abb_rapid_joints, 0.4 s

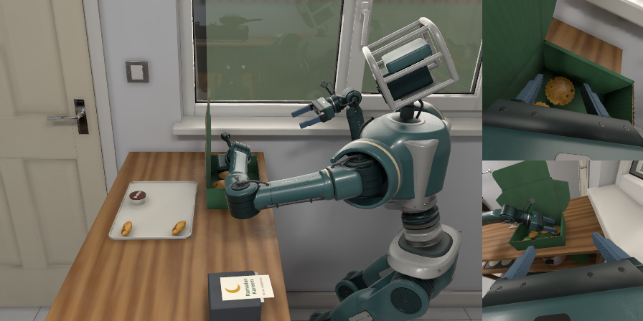R joints 31 18 5 134 -121 95 -4, 451 -148 202, 66 65 -38, 70 -71 0, 110. L joints 74 42 -80 98 -121 42 26, 603 85 48, 61 -48 -62, -61 -79 1, 73. Torso joints 326. Base. Camera -314 1252 765, 54 -73 -42, -80 -60 1
T_ROB_R: MoveAbsJ [30.9,18.2,4.7,134.4,-120.9,94.7,-3.6], vmax, fine, tool0;
T_ROB_R: g_MoveTo 110.0;
T_ROB_L: MoveAbsJ [74.2,41.7,-80.2,97.7,-121.4,42.2,26.0], vmax, fine, tool0;
T_ROB_L: g_MoveTo 73.5;
Set_torso [326.3];
Set_base [0.0,0.0,0.0];

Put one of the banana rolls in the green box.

T_ROB_L: MoveAbsJ [79.4,52.4,-76.0,108.1,-107.9,47.2,17.6], vmax, fine, tool0;
